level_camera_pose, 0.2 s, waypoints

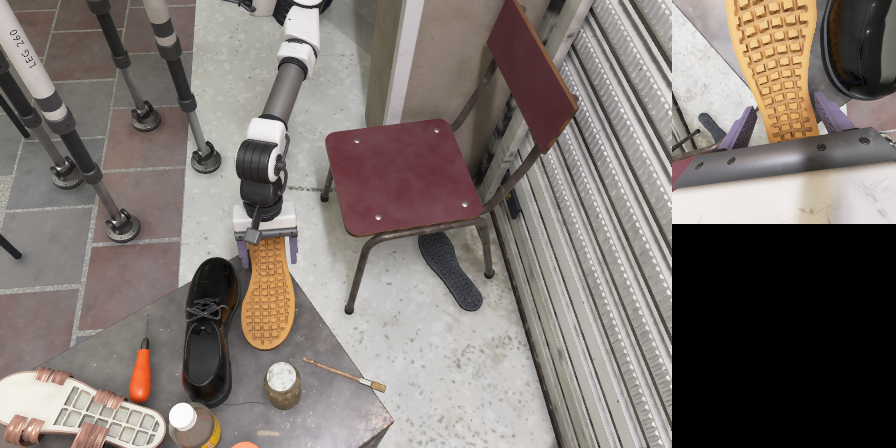R -99 907 467, 3 95 -31, -99 -1 -12, 81. Camera 1388, 3 86 52, 100 -3 0
R475727367503595469401499488081

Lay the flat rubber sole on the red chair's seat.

R475727367504595469401500488041
